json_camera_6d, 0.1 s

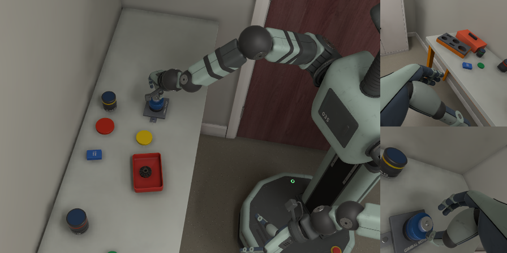R -115 -122 1612, -8 53 85, -40 -79 45, 41, tips 12 13 104, 20 66 105, 5 67 105, -8 34 55. L 161 284 1240, -69 -15 70, 40 -89 21, 81, tips 13 10 103, 18 -89 104, 3 -89 105, -11 -90 102. Base. Camera 2233, 6 -56 -83
{"right": {"position": [-0.115, -0.122, 1.612], "rotation": [-0.910, 0.304, -0.280, -0.405, -0.795, 0.452], "gripper": 0.041, "thumb": [0.012, 0.013, 0.104], "index": [0.020, 0.066, 0.105], "middle": [0.005, 0.067, 0.105], "ring": [-0.008, 0.034, 0.055]}, "left": {"position": [0.161, 0.284, 1.240], "rotation": [-0.596, -0.433, -0.676, 0.404, -0.889, 0.214], "gripper": 0.081, "thumb": [0.013, 0.010, 0.103], "index": [0.018, -0.089, 0.104], "middle": [0.003, -0.089, 0.105], "ring": [-0.011, -0.090, 0.102]}, "base": [0.000, 0.000, 0.000]}

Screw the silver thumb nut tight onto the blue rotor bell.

{"right": {"position": [-0.103, -0.130, 1.598], "rotation": [-0.860, 0.383, -0.336, -0.490, -0.803, 0.339], "gripper": 0.050, "thumb": [0.012, 0.008, 0.104], "index": [0.020, 0.070, 0.105], "middle": [0.005, 0.070, 0.105], "ring": [-0.008, 0.034, 0.055]}, "left": {"position": [0.161, 0.284, 1.240], "rotation": [-0.596, -0.434, -0.676, 0.404, -0.889, 0.215], "gripper": 0.081, "thumb": [0.013, 0.010, 0.103], "index": [0.018, -0.089, 0.104], "middle": [0.003, -0.089, 0.105], "ring": [-0.011, -0.090, 0.102]}, "base": [0.000, 0.000, 0.000]}
